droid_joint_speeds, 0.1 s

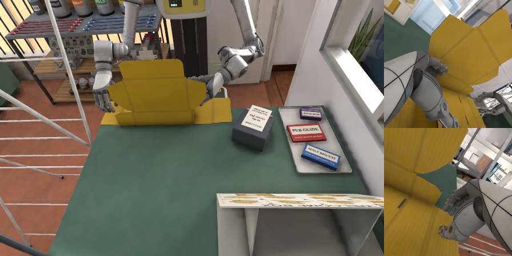R joints 25 17 -4 108 9 -82 26, 696 -292 49, 22 11 -97, 97 -14 21, 32, tips 15 27 134, 25 75 135, 6 74 135, -11 75 131. L joints 23 22 -21 106 61 -40 62, 667 29 101, -2 -99 -15, -100 1 6, 104, tips 7 21 129, 25 -112 135, 7 -113 135, -7 -114 129. Torso joints 633. Base. Camera 1401 107 690, -66 -7 -75, -3 100 -7

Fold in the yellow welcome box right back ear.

[0.01, 0.00, 0.00, -0.04, 0.00, 0.03, 0.00, 0.69, 0.000, 0.000, 0.000, 0.000, 0.000, 0.000, 0.000, 0.000, 0.000, 0.000, 0.000, 0.000, 0.00, 0.00, 0.00, 0.00, 0.00, 0.00, 0.00, 0.00, 0.000, 0.000, 0.000, 0.000, 0.000, 0.000, 0.000, 0.000, 0.000, 0.005, 0.041, 0.020, 0.000, 0.000, 0.000, 0.00]
